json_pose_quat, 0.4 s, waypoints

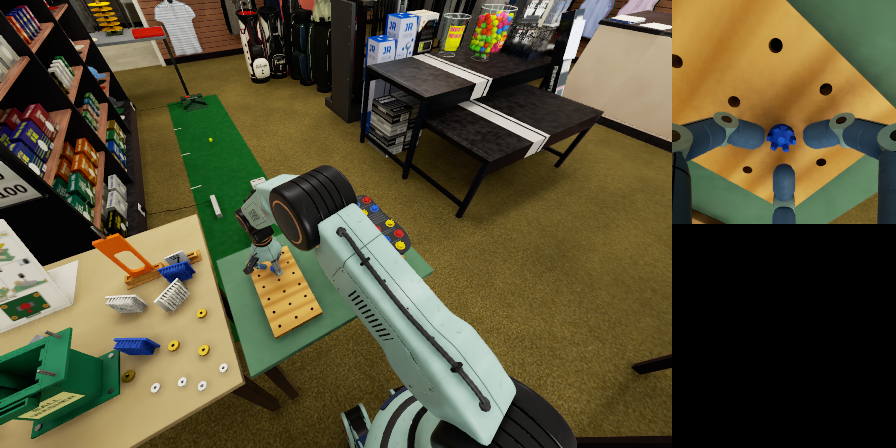R 542 236 30, -1 0 -100, 94 33 -1, 34, tips 0 -25 132, 21 12 133, -22 13 133. Base. Camera 45 184 773, 62 -22 -76, -34 -94 0
{"arm": {"position": [0.542, 0.236, 0.030], "rotation": [0.005, -0.578, -0.816, 0.005], "gripper": 0.034, "thumb": [0.000, -0.025, 0.132], "index": [0.021, 0.012, 0.133], "middle": [-0.022, 0.013, 0.133]}, "base": [0.000, 0.000, 0.000]}

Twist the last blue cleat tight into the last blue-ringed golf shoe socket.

{"arm": {"position": [0.543, 0.235, 0.016], "rotation": [0.004, -0.579, -0.816, 0.004], "gripper": 0.033, "thumb": [0.000, -0.024, 0.132]}}
